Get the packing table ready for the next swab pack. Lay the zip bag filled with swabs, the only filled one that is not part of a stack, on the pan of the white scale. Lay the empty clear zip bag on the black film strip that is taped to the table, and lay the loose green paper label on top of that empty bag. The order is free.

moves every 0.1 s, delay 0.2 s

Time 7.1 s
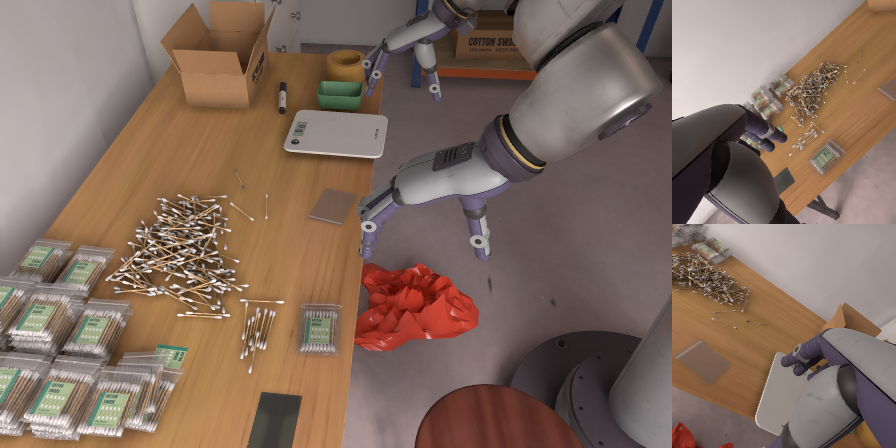C543 R529625475500600500403500524106t516488636i528615637m506616638r482616634 L527610361500600500597500475105t517512636i528385637m505384638r482384634

hold
Rm500498500
Rm500480500r501490502
Rm500458495r504459498
Rm500435476r506431479
Rm500440461r505430459
Rr503456463
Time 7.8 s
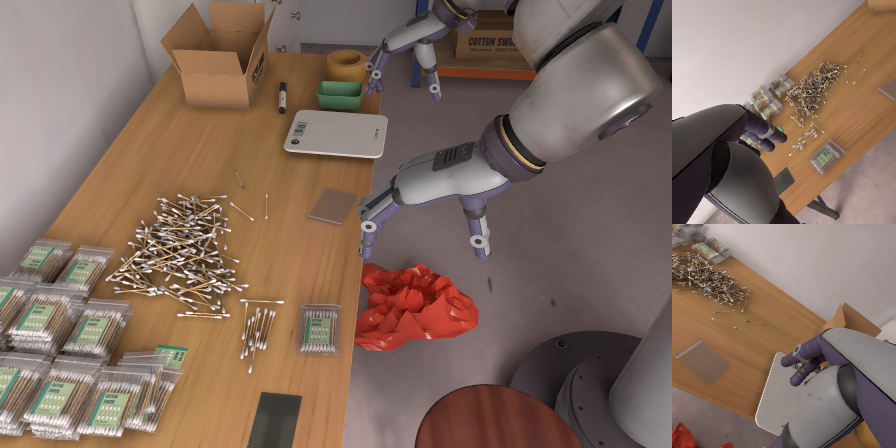C543 R529625475500600500403500524097t516488636i528615637m505587637r485592636 L527610361500600500597500475105t517512636i528385637m506384638r482384634

Rr501481472
Rr500494486
Rm500499498r500497492
R497503493500498500500 L503500495
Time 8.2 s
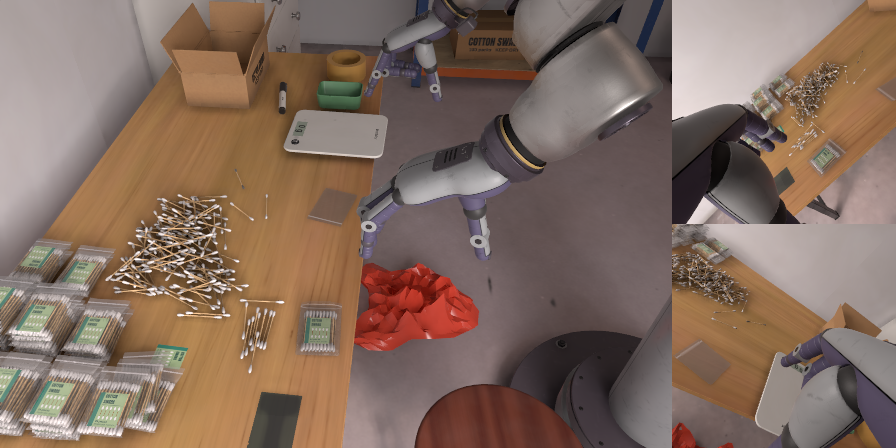C543 R529625475500600500403500524072t517488636i528615637m506537600r489533594 L527610361500600500597500474105t517512636i528385637m505384638r482384634

R493508482500494500500 L507500488
R488513470500491500500 L510500483
R484517462499489501500 L511500482
R483518458499487502500 L511500482
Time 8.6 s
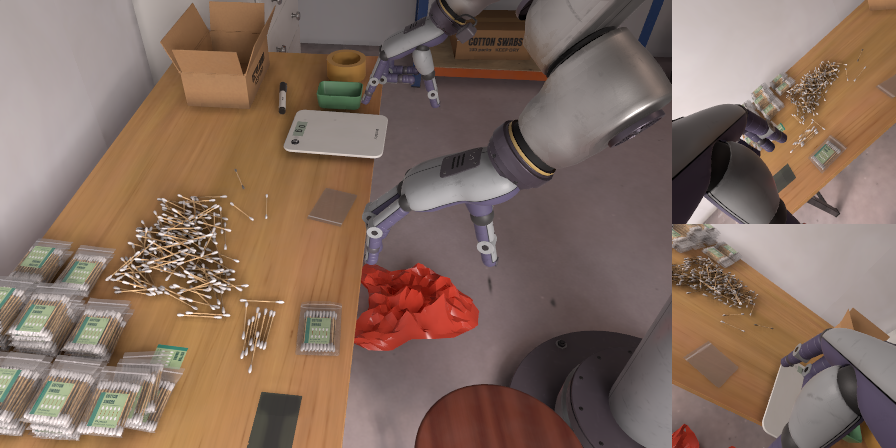C543 R528628470501600500402501518072t517488636i528615637m506537599r489531588 L529610358500600500597500474105t517512636i528385637m506384638r482384634

R483519456499487502500 L512501483
R482519456499488502500 L511500483
R483519457499488503500 L511500483
R483519456499488503500 L511500483
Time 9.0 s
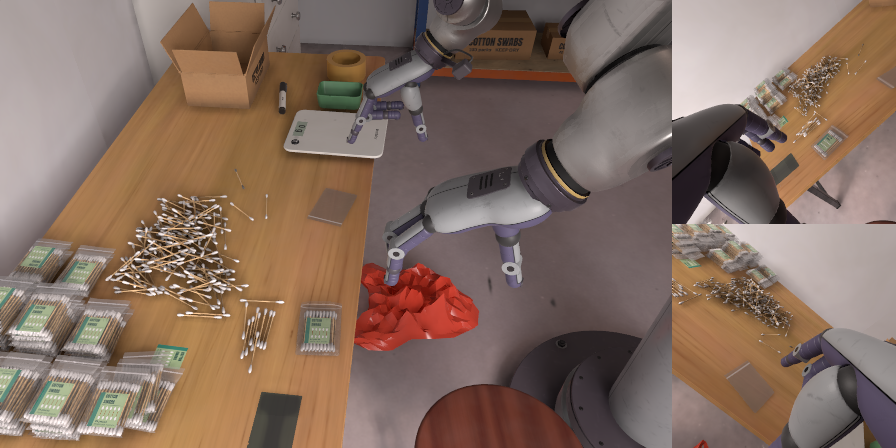C543 R521636451499600499400499500072t517488636i528615637m506537599r489531588 L534610350500600500597500474105t517512636i528385637m506384638r482384634

R482519457499488504500 L509500484
R482519457499489504500 L506501489
R483519457499489505500 L503501495
R483519457499489505500
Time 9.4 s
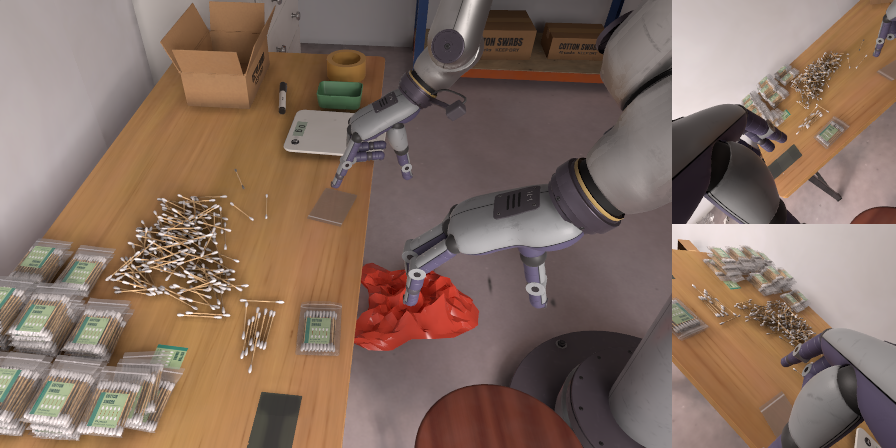C543 R513644432495600497402494481072t517488636i528615637m505537599r489531588 L538610344500600500597500474105t517512636i528385637m506384638r482384634

R483519458499490506500
R483519456499490506500
R484519458498491506500
R486522464498492506500
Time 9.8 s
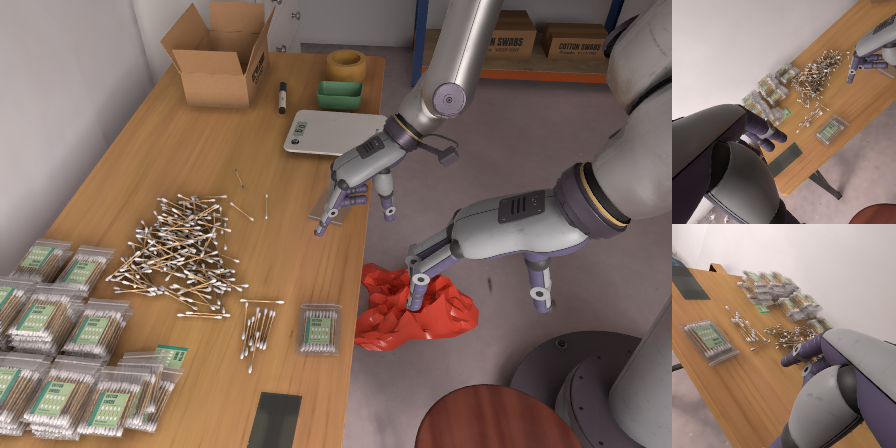C543 R506652413488599495407487466072t517488636i528615637m506537599r489531588 L539610343500600500597500474105t517512636i528385637m506384638r482384634

R490526474499494505500
R494526486
R498522495499499502500
R500514500
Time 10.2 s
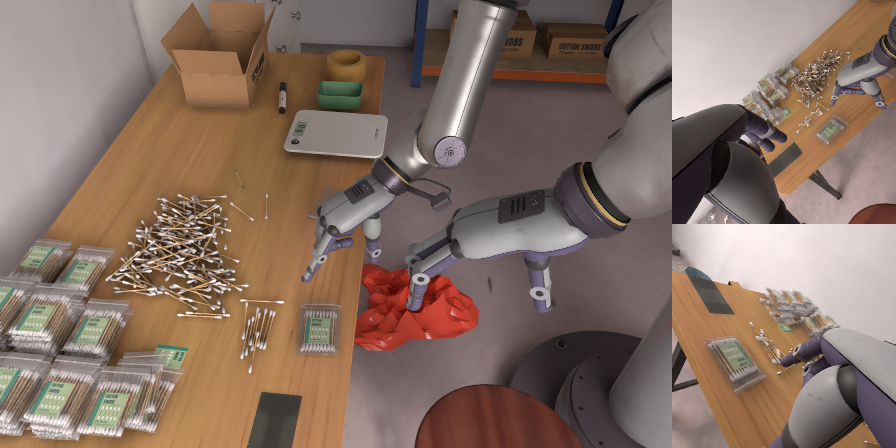C543 R501663398483598491412481457072t517488636i528615637m505537599r489531588 L539610343500600500597500474105t517512636i528385637m505384638r482384634

R500507501
hold
hold
R500501500
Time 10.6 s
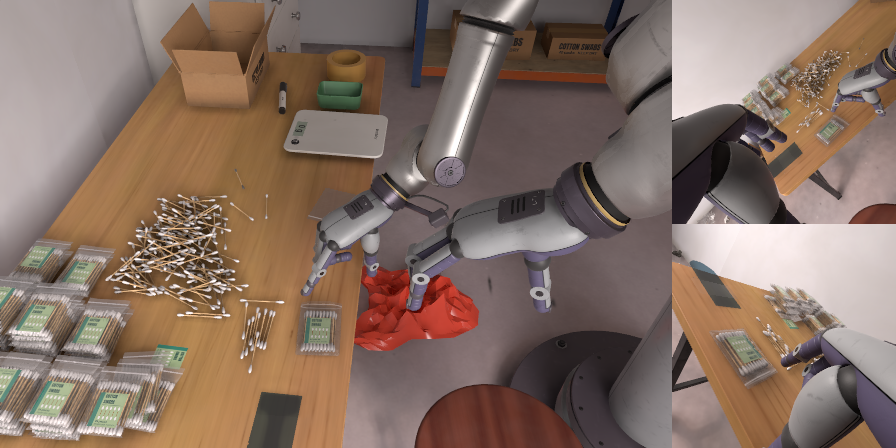C543 R501668398481598490412479457072t517488636i528615637m506537599r489531588 L539610343500600500597500474105t517512636i528385637m506384638r482384634

R499507499
R499513498
R499515497
R499512497
R500508499
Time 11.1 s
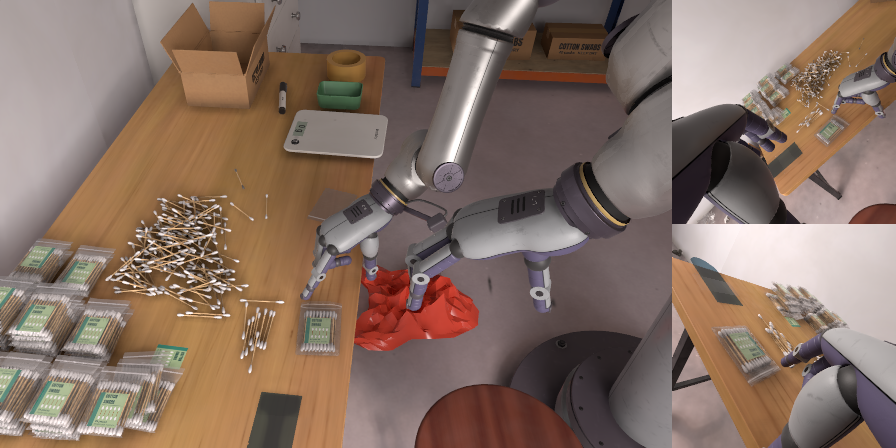C543 R500671397482598490412479456072t517488636i528615637m506537599r489531588 L539610343500600500597500474105t517512636i528385637m506384638r482384634

hold
hold
hold
hold
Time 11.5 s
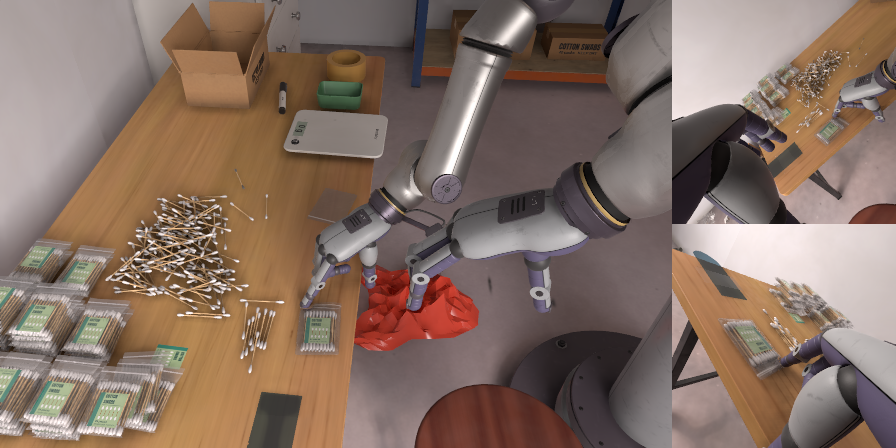C543 R500674397481598490412479457072t517488636i528615637m506537599r489531588 L539610343500600500597500474105t517512636i528385637m506384638r482384634

hold
R500501500
hold
R500502500
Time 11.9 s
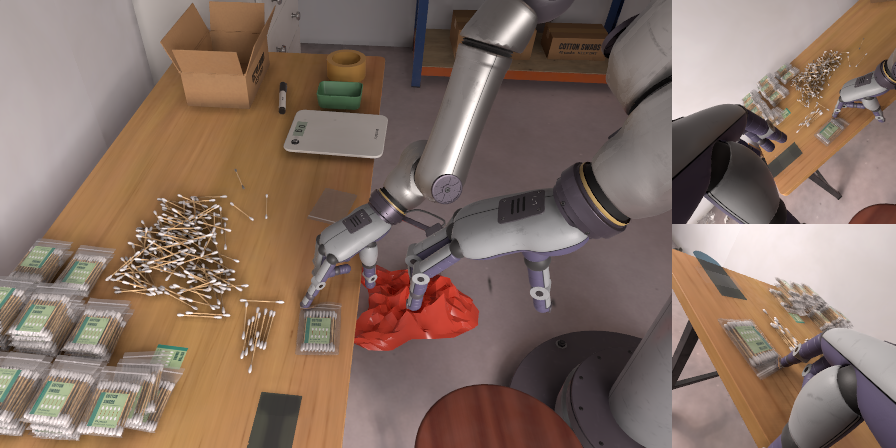C543 R500674397481598490412479457072t517488636i528615637m506537599r489531588 L539610343500600500597500474105t517512636i528385637m506384638r482384634

Ri500499500
hold
hold
hold
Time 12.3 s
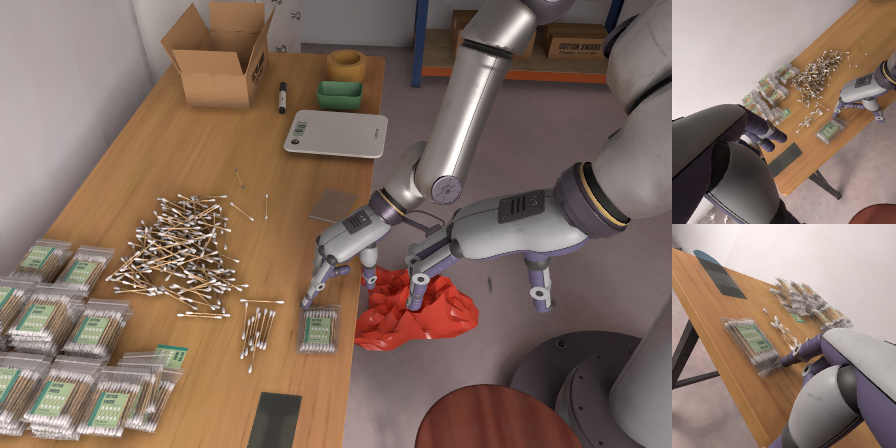C543 R500675397481598490412479457072t517488636i528615637m506537599r489531588 L539610343500600500597500474105t517512636i528385637m505384638r482384634

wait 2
R500501500
hold
Ri500498501
R500501500
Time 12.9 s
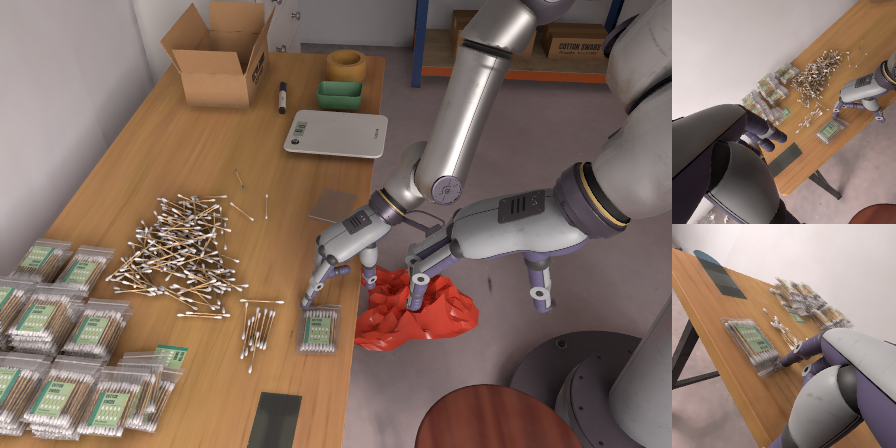C543 R500675397481598490412479457072t517488636i528615637m505537599r489531588 L539610343500600500597500474105t517512636i528385637m505384638r482384634

Ri500498500
Ri500497500
hold
Ri500496501
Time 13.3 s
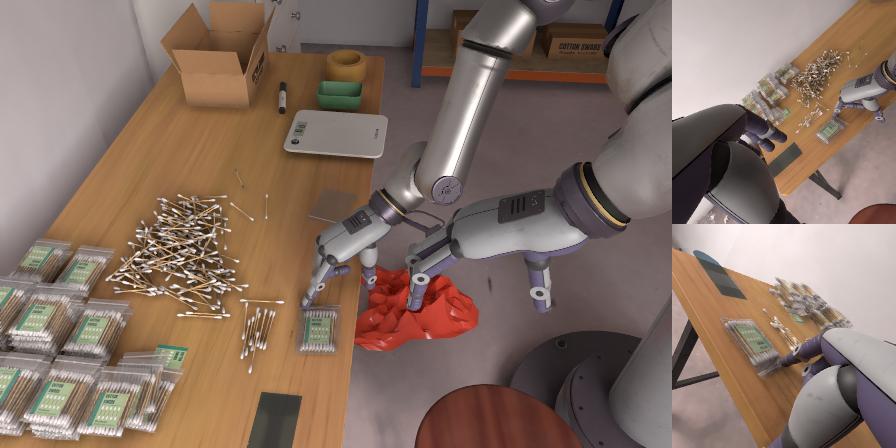C543 R500675397481598490412479457072t517488636i528615637m505537599r489531588 L539610343500600500597500474105t517512636i528385637m506384638r482384634

R501501500501501499500i499494502
R506501499501506499500i499492502
R512501498500511500500i499490503
R516502497500513500500i499489503
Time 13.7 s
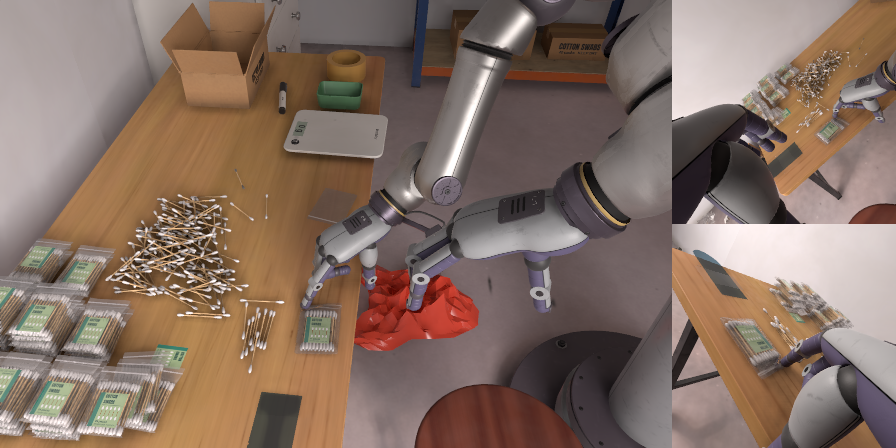C543 R500675397481598491412479457072t517488636i528614637m505537599r489531588 L539610343500600500597500474105t517512636i528385637m506384638r482384634

R516502497501514499500i499489503
R516502496501514498500i499489502
R516503497501514498500i499490502
R516503497501514498500
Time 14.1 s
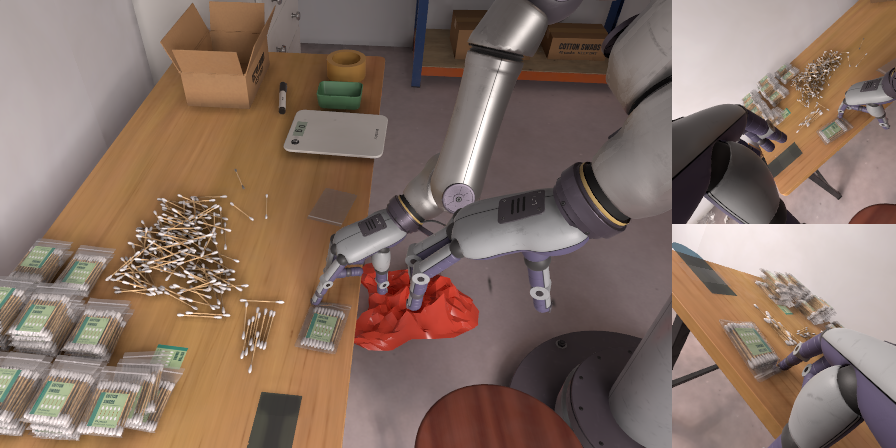C543 R505674396478597494406478474069t517488636i528609639m505537599r489531588 L539610343500600500597500474105t517512636i528385637m505384638r482384634

R516503496501514498500
R515503496501514498500
R515503496501514498500
R514503497500514498500i499494501
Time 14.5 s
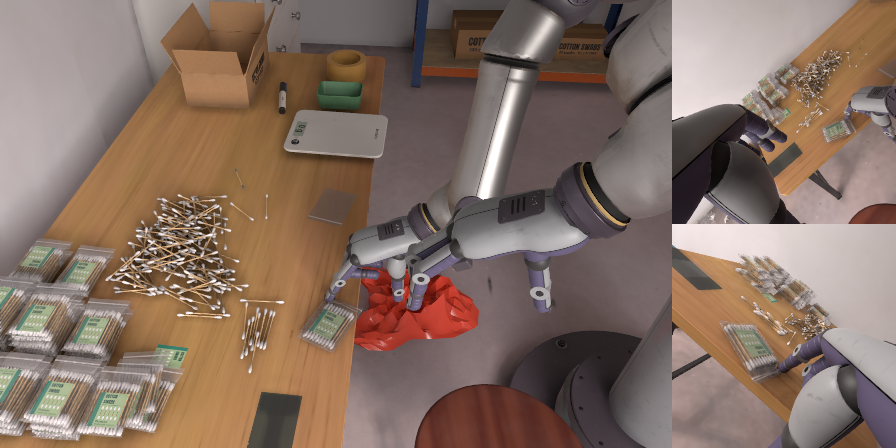C543 R511674395478597498403478494067t517488636i527606640m506537599r489531588 L539610343500600500597500474105t517512636i528385637m505384638r482384634

R513503497500513498500
R509503498501509498500i499495501
hold
R502503500i500496501
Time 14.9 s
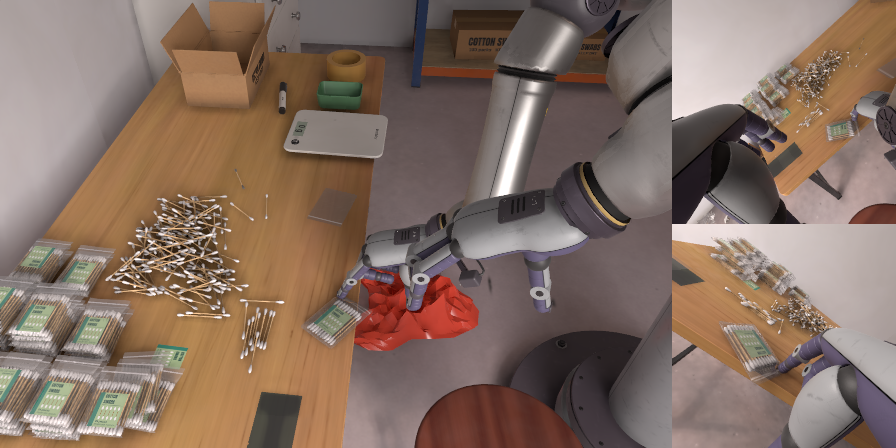C543 R516674394478598502403478514067t517488636i527605640m505537599r489531588 L539610343500600500597500474105t517512636i528385637m505384638r482384634

hold
Ri500496500
R500499500500500500500i500497500
R501495500500500499500
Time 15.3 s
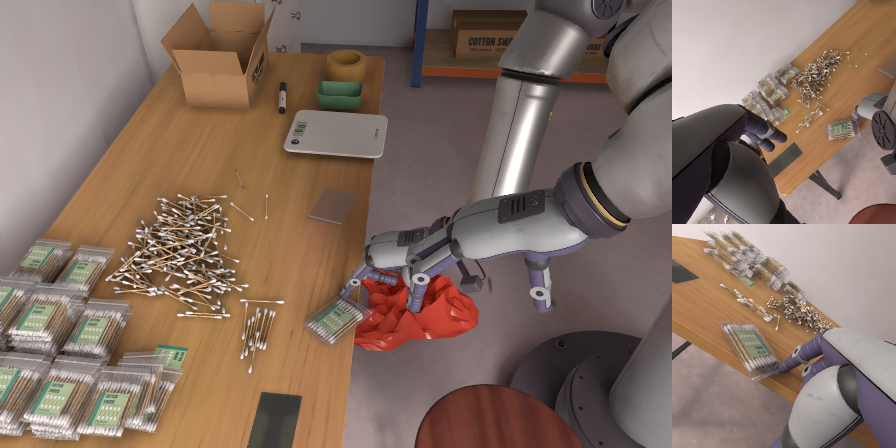C543 R517674393478598504404478517067t517488636i527605640m505537599r489531588 L539610343500600500597500474105t517512636i528385637m506384638r482384634

R501490500i500499500
R500484500i501508499
R501483500501499500500t500507501i500502499
R503487497503494502500t500513501i500496498
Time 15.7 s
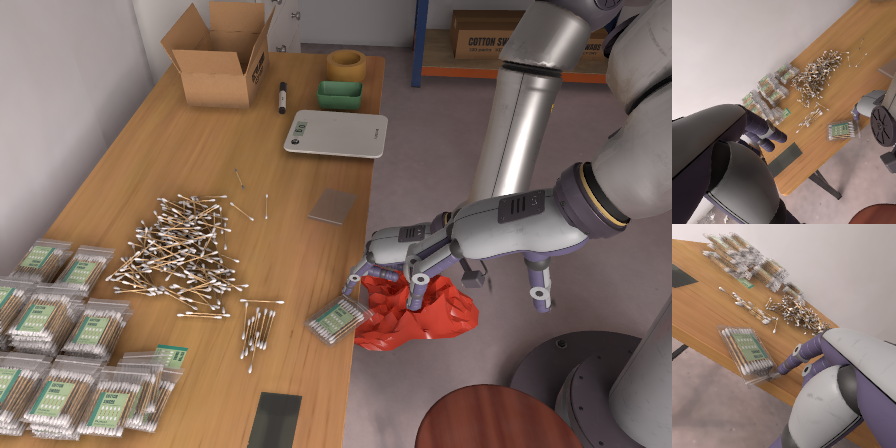C543 R517671393479598504404479517066t517488636i527603640m505537599r489531588 L539610343500600500597500474105t517512636i528385637m505384638r482384634

R505494494506489505500t500515501i499492499
R506496492506486507500t500512500i499492499
R507497492504486508500t500511500i499490500
R507499493502486509500t500512500i499488500
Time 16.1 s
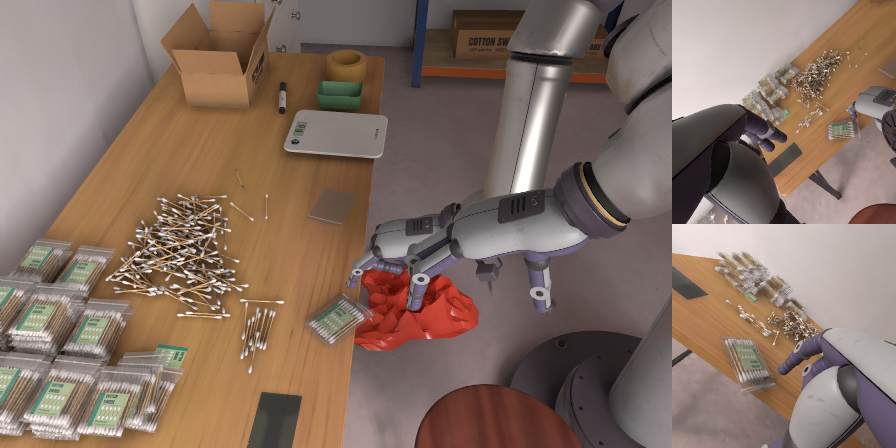C543 R519666392473596507404473504051t517501637i527600638m505537599r489531588 L539610343500600500597500474105t517512636i528385637m506384638r482384634

R506501494501486509500t500512500i499488500
R504504496499487510500t500510500i499489500
R502506497497488511500t500502500i500496500
R500510499495489512500t501511499i499487498m500498496r500499496
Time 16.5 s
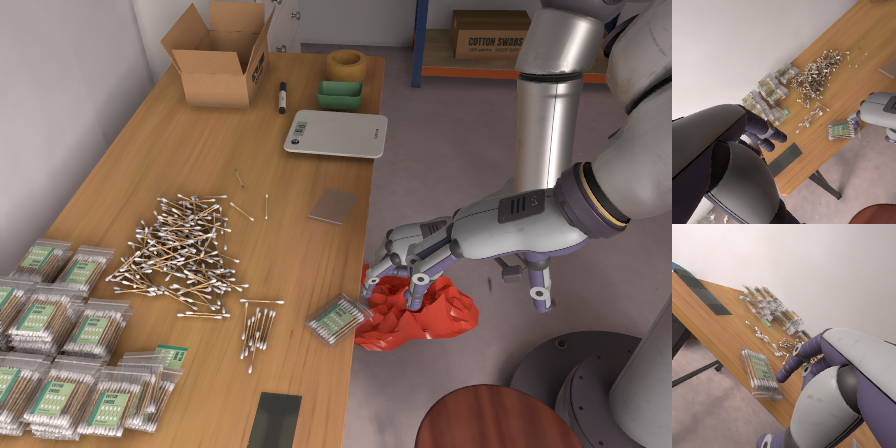C543 R521665389460592502409461483031t517515637i526587638m506537599r489531588 L539610343500600500597500474105t517512636i528385637m505384638r482384634

R499512500493490512500t500501500i500498500m500499500r500499500
R498513501492492512500t500502500m500500501r500500501
R498512502491495513500m500501502
R498511502490497513500i500502500
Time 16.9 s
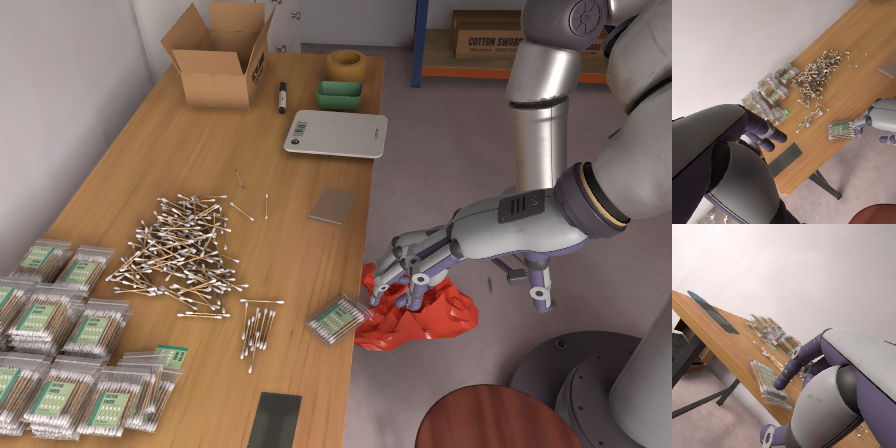C543 R520669388446583487421445474019t517521637i525578638m506536597r489530587 L539610343500600500597500474105t517512636i528385637m506384638r482384634

R499510501491498513500
R500508501495499513500
R501506501499500513500
R500503500500500509500
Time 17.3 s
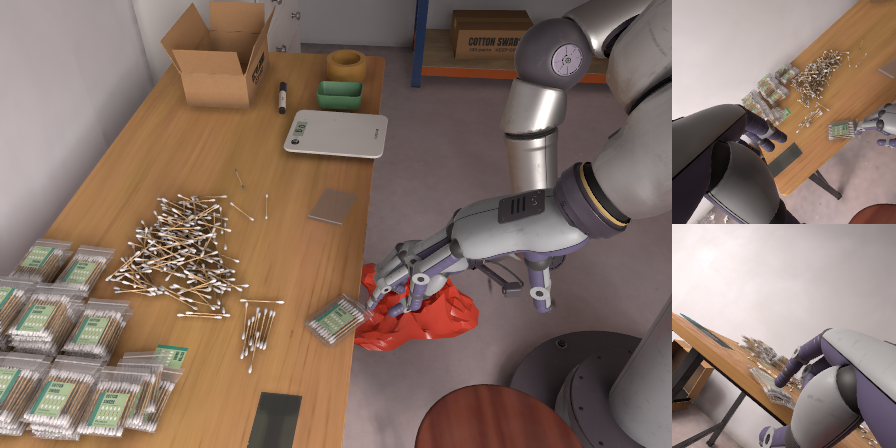C543 R519673387432569474434428480023t517520637i525581638m506536599r489531589 L539610343500600500597500474105t517512636i528385637m506384638r482384634

hold
hold
R499500500
R493500499501499499500
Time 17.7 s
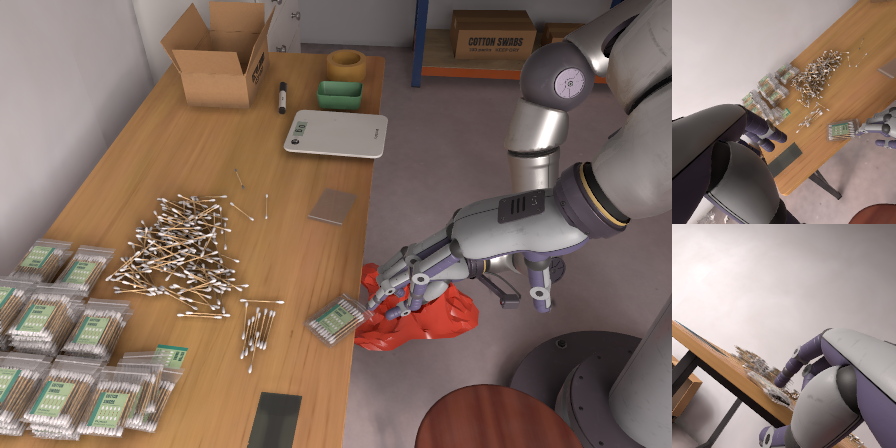C543 R518674387426561474442421480023t517520637i525582638m505536599r489531589 L539610343500600500597500474105t517512636i528385637m505384638r482384634

R487499498501497498500
R485498497501496498500
R485499497501496498500
R485499497500496499500
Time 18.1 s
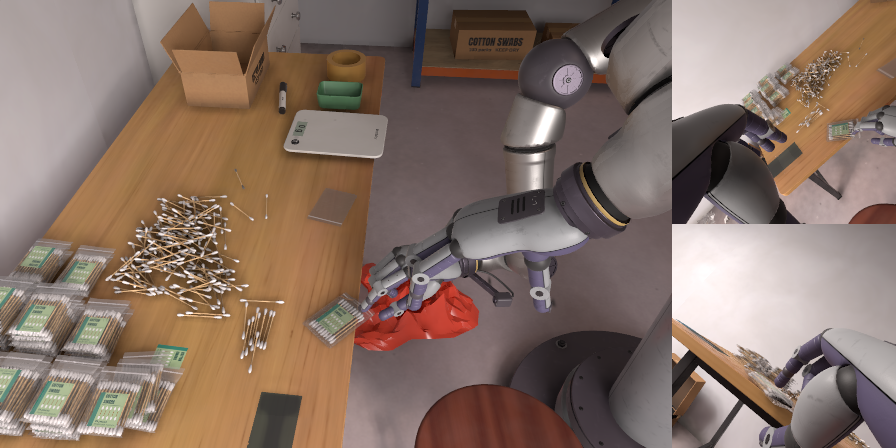C543 R515674387427563472441422478023t517520637i525582638m506536599r489531589 L539610343500600500597500474105t517512636i528385637m506384638r482384634

R488499497500497499500t500503500i500498500
R495499499500498499500t500506500i500496500
R501498500i500496500
R503498501t500505500i500496500
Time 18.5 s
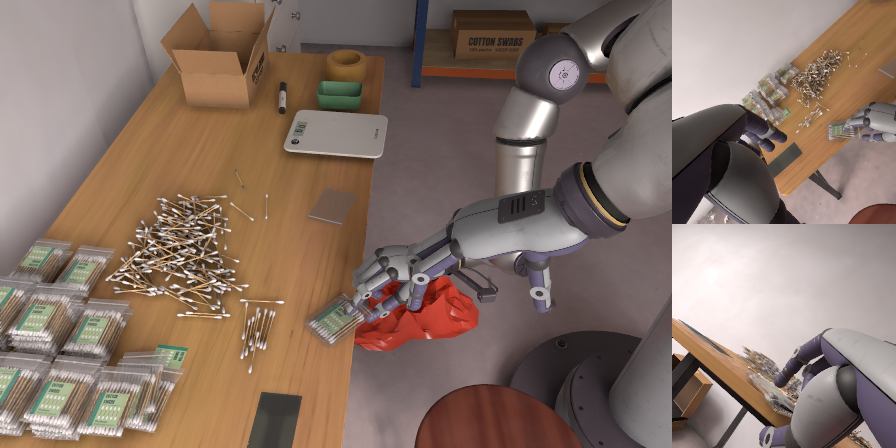C543 R509673385430564469441423474021t517521637i525581638m506536599r489531589 L539610343500600500597500474105t517512636i528385637m506384638r482384634

R503499501t500504500i500496500
R502499501t500504500i500496500
R502499501t500504500i500496500
R503498501t500505500i500496500
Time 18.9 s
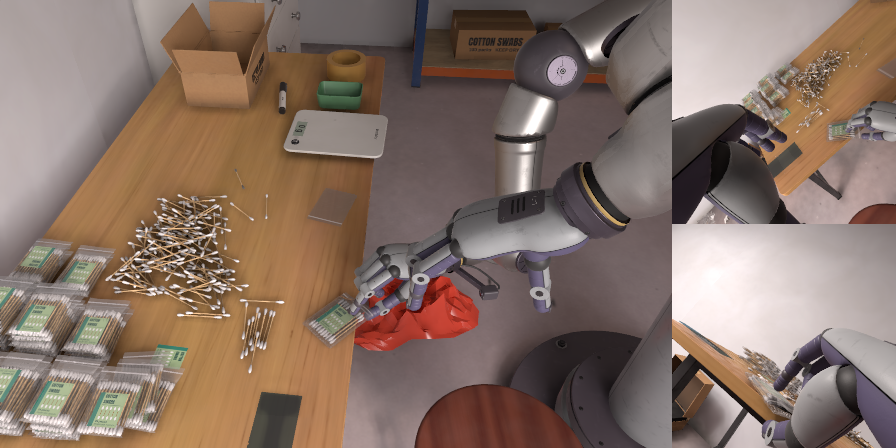C543 R511673386430564469441424474012t517527637i525576638m505536599r489531589 L539610343500600500597500474105t517512636i528385637m505384638r482384634

R503498501t500505500i500496500
R502499501t500505500i500496500
R503499502t499505500i499496500
R503499502t499505500i499496500
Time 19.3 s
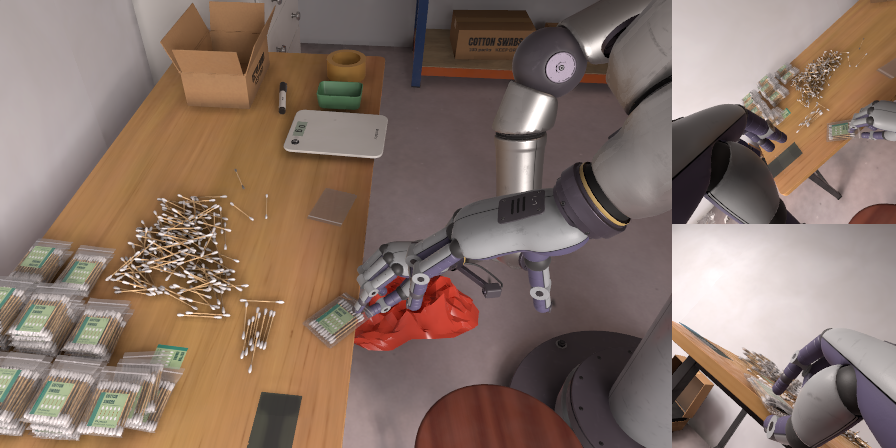C543 R512672386430564469441423474005t517533637i524571638m505536599r489531589 L539610343500600500597500474105t517512636i528385637m506384638r482384634

R503499501t500505500i500496500
Rt500505500i500496500
Rt500506500i500496500
Rt500506499i500496500
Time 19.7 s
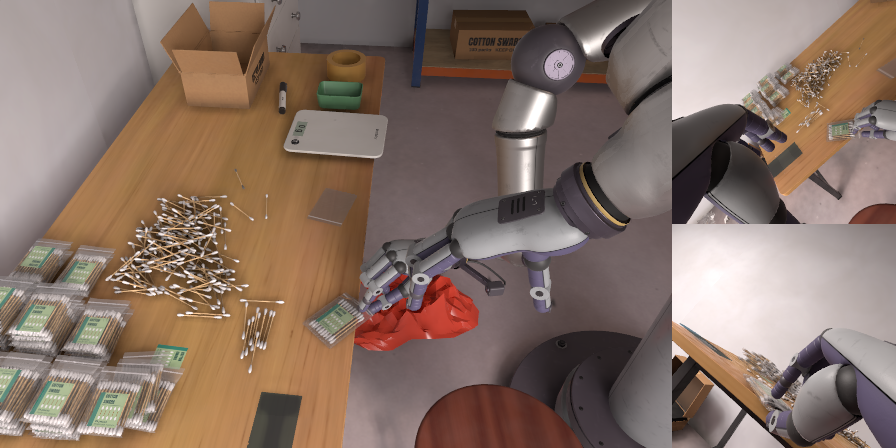C543 R513671387430564469441424474000t517537637i524566638m506537599r489531589 L539610343500600500597500474105t517512636i528385637m505384638r482384634

Rt499507499i499495500
Rt499507499i499495500
Ri500495500
Rt499506499i500495500
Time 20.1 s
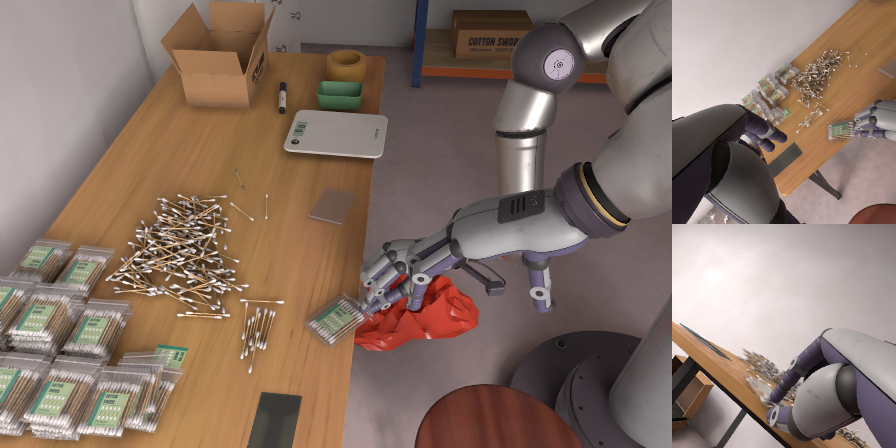C543 R513671387430564469441423474000t518541637i523561638m506537599r489531589 L539610343500600500597500474105t517512636i528385637m506384638r482384634

Rt499506499i500495499
Rt499507499i500494498
Rt499508499
Ri500497499
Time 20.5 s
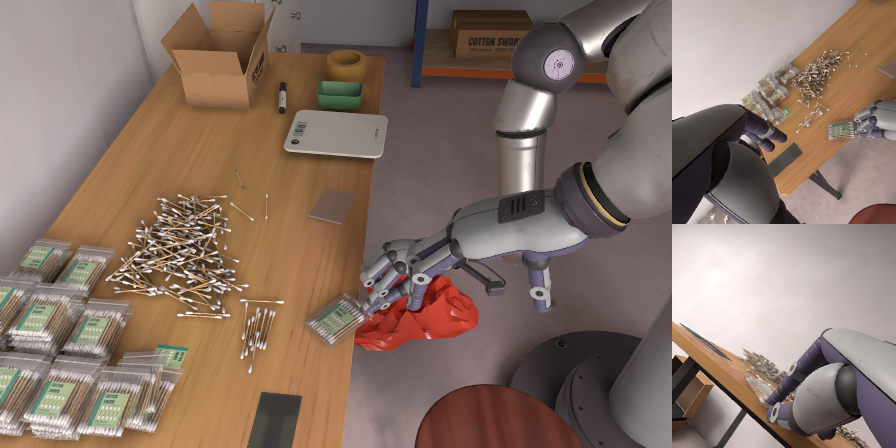C543 R513671387430564469441423474000t518542638i523557639m506538599r489531589 L539610343500600500597500474105t517512636i528385637m505384638r482384634

Rt500512496i499490497m500498497r500499498
Rt501519492i499483493m500498495r500498495
Rt501524490i498478490
Rm500498495r500499495
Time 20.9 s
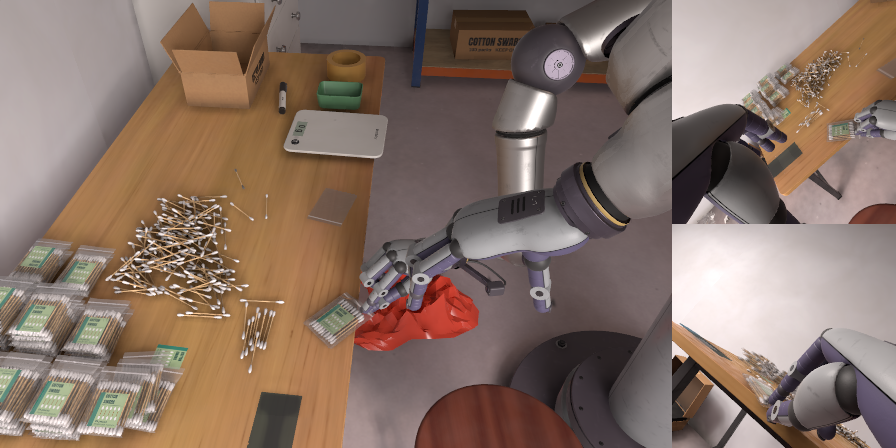C543 R513671387430564469441423474000t518543639i523557639m506538599r489530588 L539610343500600500597500474105t517512636i528385637m505384638r482384634

Rm500498495r500499495
Rr500499495
R500499500m500498495r500499495
R498490500500499498500r500499495
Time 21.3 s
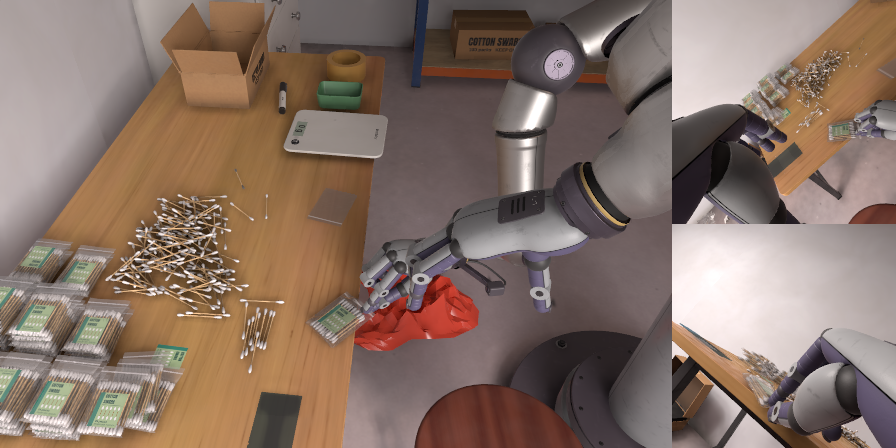C543 R513671387430564469441423474000t517543638i523556638m506537597r489529581 L539610343500600500597500474105t517512636i528385637m506384638r482384634

R495480499501499496500r500499495
R493474498501499495500m500498495r500499495
R494474497501499495500r500500496
R493474498501499496500r500500497
